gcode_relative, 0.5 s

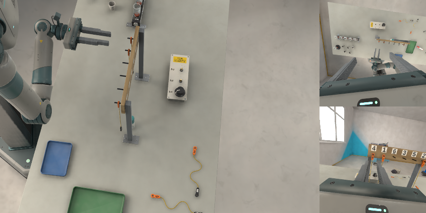R 443 -4 312, 96 -28 0, -28 -96 0, 33. L 521 44 764, 0 0 -100, 0 -100 0, 128. Base. Camera 464 -933 1652, 10 41 -91, 99 -14 5

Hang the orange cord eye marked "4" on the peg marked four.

M2
